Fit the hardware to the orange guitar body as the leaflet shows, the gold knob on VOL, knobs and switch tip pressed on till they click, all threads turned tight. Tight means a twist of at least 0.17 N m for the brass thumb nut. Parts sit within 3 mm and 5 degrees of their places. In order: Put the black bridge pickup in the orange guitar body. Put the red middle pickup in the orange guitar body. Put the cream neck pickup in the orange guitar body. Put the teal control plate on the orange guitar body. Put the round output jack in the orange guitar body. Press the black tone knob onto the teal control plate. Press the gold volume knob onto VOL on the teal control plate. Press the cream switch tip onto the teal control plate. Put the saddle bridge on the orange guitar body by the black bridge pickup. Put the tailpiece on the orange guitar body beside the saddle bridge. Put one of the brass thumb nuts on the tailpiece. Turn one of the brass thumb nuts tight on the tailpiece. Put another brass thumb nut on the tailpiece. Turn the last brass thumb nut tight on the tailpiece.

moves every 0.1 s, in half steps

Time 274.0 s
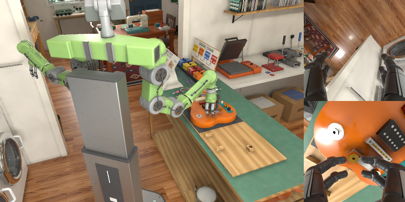C532 R590718565513599494538500592033t519476631i518524631m482523631r482476630e523680525 L286664650495584554453545425126t518574647i518426647m482426647r482574647e347646578

R504500514500388500500
R499500514500388500500
R496500512501386502500
R494500510501386502500
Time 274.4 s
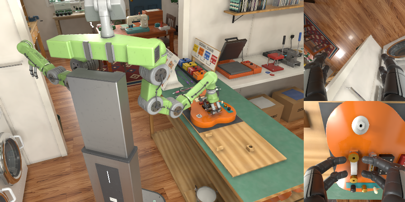C532 R590718569512599506455500589033t519476631i518524631m482523631r482476630e522679523 L286664650495584554453546425126t518574647i518426647m482426647r482574647e347646578

R492500510500386500500
R488500507502386499500
R486500504500388500500
R486500499500388500500
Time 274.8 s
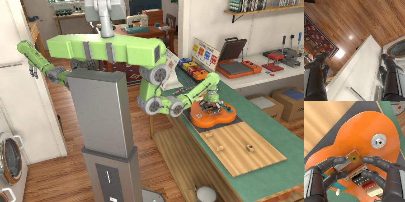C532 R587718571504599513403500524033t519476631i518524631m482523631r482476630e522676523 L287664650495584554453546425126t518574647i518426647m482426647r482574647e347646578

R485498498501386502500
R485500495501386502500
R488500491500386500500
R490500487500386500500
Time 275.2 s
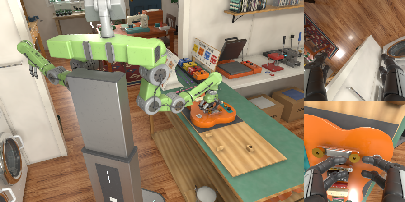C532 R583718570492599511418500442033t519476631i518524631m482523631r482476630e524670523 L287664650495584554453546425126t518574647i518426647m482426647r482574647e347646578

R491498485500386500500
R493498484500386500500
R496500481500386500500
R500500481501386502500
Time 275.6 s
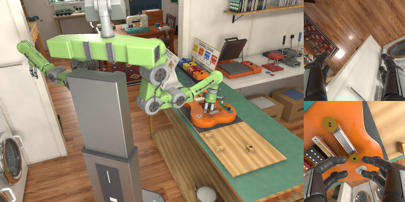C532 R582718567486599501491500400033t519476631i518524631m482523631r482476630e526663525 L286664650495584554453546425126t518574647i518426647m482426647r482574647e347646578

R503500482501390502500
R505500485500402500500e500486507
R506502487500418500500e498500504
R507504491500438500500e499502503
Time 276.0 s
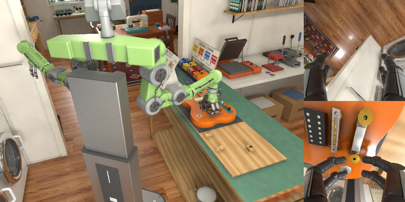C532 R582718564489599491560500420033t519476631i518524631m482523631r482476630e526659526 L287664650495584554453546425126t518574647i518426647m482426647r482574647e347647578

R506504494500456500500e498500501
R504504495500474500500
R502506496500486500500
hold
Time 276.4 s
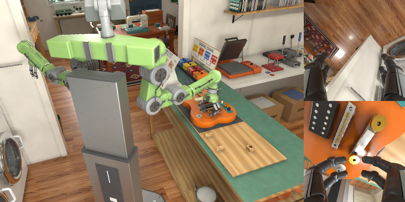C532 R583719563491599489577500436033t519476631i518524631m482523631r482476630e526660526 L286664650495584554453546425126t518574647i518426647m482426647r482574647e347646578

hold
Ri500499500
Rt500505500i500495500m500495500r500505500
Ri500495500
Rt500504500i500495500m500495500r500505500
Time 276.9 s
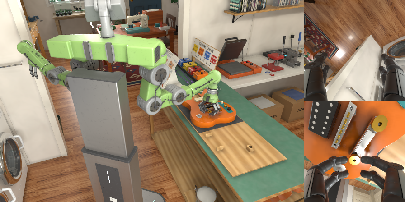C532 R583720563491599489577500437025t519479631i518521631m482520631r482480631e525660526 L286664650495584554453546425126t518574647i518426647m482426647r482574647e347646578

Rt500503500i500495500m500495500r500505500
Ri500500499m500495500r500505500
R501500497t500500499i500500499m500495500r500505500
Rt500498499m500495500r500505500
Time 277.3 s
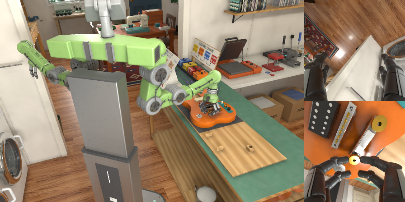C532 R583720563491599489577500437023t519481631i518520631m482514631r482485631e525660526 L287664650495584554453546425126t518574647i518426647m482426647r482574647e347646578

Rm500495500r500505500
Rm500495500r500505500
Rm500495500r500505500
Rm500495500r500505500
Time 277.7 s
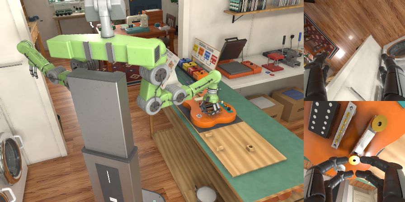C532 R583720563491599489577500437025t519480630i518520631m482509631r482491631e525660526 L287664650495584554453546425126t518574647i518426647m482426647r482574647e347646578

Rt500502500m500498500r500502500
Rt500508497i500491496m500493495r500507495
Rt500513494i500483491m500486489r500514489
Rt500514493i500479488m500482486r500518486
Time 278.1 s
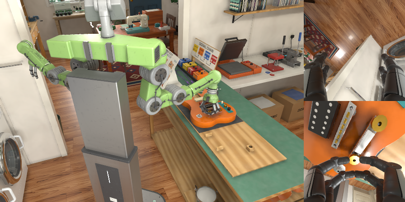C532 R583720563491599489577500437019t519483630i518518630m482506629r482494629e525660526 L286664650495584554453546425126t518574647i518426647m482426647r482574647e347646578

hold
R501500497500508500500t499514492i500478488m500481487r500519487
R500500500500520500500
R497500502500540500500
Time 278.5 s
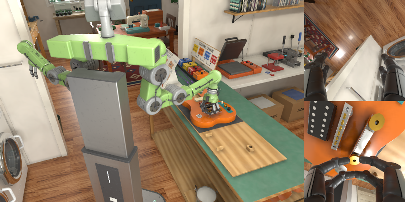C532 R583720563490599490570500429019t517483630i518518630m482505629r482495629e526660526 L287664650495584554453545425126t518574647i518426647m482426647r482574647e347646578

R495500503500564500500
R495500508500584500500
R494500510502600499500
R497500514502608499500
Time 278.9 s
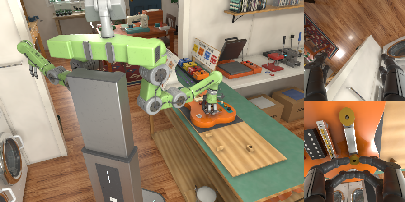C532 R582720566487599499511500401019t517483630i518518630m482505629r482495629e526664525 L287664650495584554453546425126t518574647i518426647m482426647r482574647e347646578

R499500514501610502500
R504500514501608502500
R505500513500608500500
R508500514500610500500
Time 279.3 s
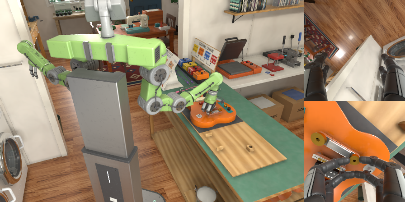C532 R583720569490599509434500425019t517484630i518518630m482505629r482495629e525671524 L287663650495584554453546425126t518574647i518426647m482426647r482574647e347646578

R512500512502610499500
R512500509502610499500
R516500507500608500500
R516500504500608500500
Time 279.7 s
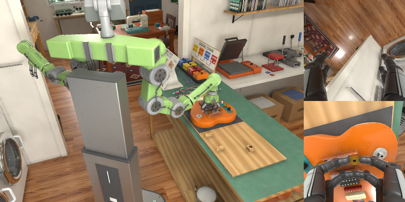C532 R586720570500599514400500498019t517484630i518518630m482505629r482495629e524679523 L286664650495584554453546425126t518574647i518426647m482426647r482574647e347646578

R517500501502610499500
R518500499502610499500t501515491i499479488
R516500495500608500500i499479488
R515500494500610500500i498479488
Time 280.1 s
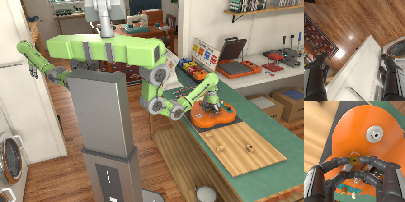C532 R589720569510599510431500572018t518483631i518518630m482505629r482495629e523683523 L286664650495584554453546425126t518574647i518426647m482426647r482574647e347646578

R513502490500610500500i498479488
R509502488500610500500i498479488
R508502486499610498500i498479488
R503502486499610498500i498479488
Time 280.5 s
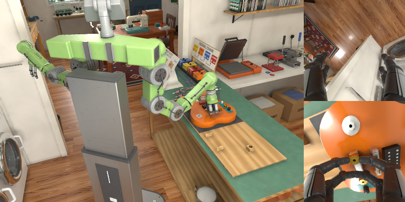C532 R590720566514599499507500600018t518483631i518517630m482505629r482495629e523685525 L286664650495584554453546425126t518574647i518426647m482426647r482574647e347646578

R501502486500610500500i498479488
R499502487500610500500t501515490i498479488
R496502489500610500500i498479488
R492502491500610500500i498479488
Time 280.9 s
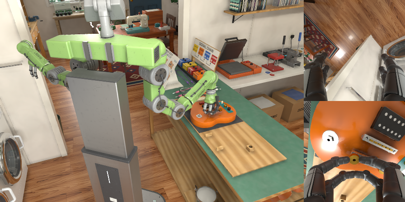C532 R589720563509599489578500562018t519483630i518517631m482505629r482495629e525685527 L286664650495584554453546425126t518574647i518426647m482426647r482574647e347646578

R490502492500610500500i498479488
R491502496500598500500i498479488
R492502498498582501500i498479488
R495502499498554501500i498479488
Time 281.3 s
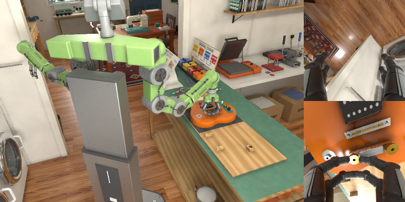C532 R586720562500599486600500500018t519483630i518517631m482505629r482495629e526681528 L286664650495584554453546425126t518574647i518426647m482426647r482574647e347646578

R500502500500522500500i498479488
Ri498479488
Ri498479488
R502500499500500500500i498479488
Ri498479488
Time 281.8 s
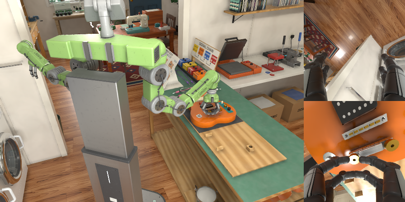C532 R586720562499599486600500495018t519483630i518517631m482505629r482495629e526680528 L286664650495584554453546425126t518574647i518426647m482426647r482574647e347646578

Ri498479488
Ri498479488
Ri498479488
R501500497500500500500i498479488
hold
Rm500483487r500517487
hold
Rt499510494i500485492m500489492r500510492
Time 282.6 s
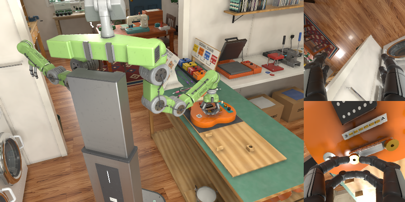C532 R586720562500599486600500494018t519483630i518518631m482505629r482495629e526680527 L287664650495584554453545425126t518574647i518426647m482426647r482574647e347646578

Rt500502499i500496499m500499499r500501499
Rt500499500i500501500m500504500r500496500
Rt500498500m500505500r500496500
Rt500498500i500502500m500504500r500496500
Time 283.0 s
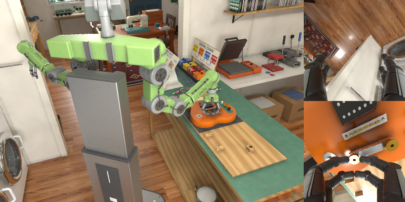C532 R586719562500599486600500494022t519482631i518519631m482508629r482492629e526680527 L286664650495584554453546425126t518574647i518426647m482426647r482574647e347646578

Rt500498500i500502500m500503501
Rt500494500i500507500m500509501r500491501
Rt500493500i500509499m500515501r500485501
Rt500496500i500506500
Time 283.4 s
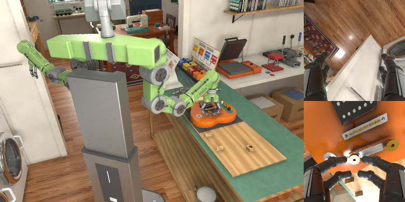C532 R586720562499599486600500494033t519476631i518525631m482517630r482483629e526680527 L287664650495584554453546425126t518574647i518426647m482426647r482574647e347646578

Rt499500500i500501500r500492501
Ri500497500
Rt500501500r500499501
R503498498500496500500m500500501
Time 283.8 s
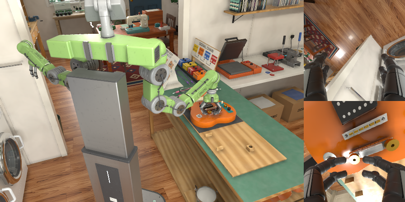C532 R586720562500599486600500494034t518476631i518525631m482525630r482475630e526680527 L286664650495584554453546425126t518574647i518426647m482426647r482574647e347646578

R506496499500482500500m500499500r500501500
R507494500500466500500
R509496499500446500500m500499500
R512496500500424500500
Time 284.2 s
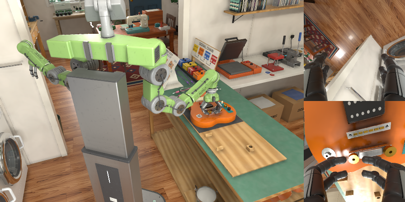C532 R587719562503599486598500520033t519476631i518524631m482524630r482476631e526680527 L287664650495584554453545425126t518574647i518426647m482426647r482574647e347646578

R514498503500404500500
R513498506501392502500
R512498509500388500500
R511500510500386500500
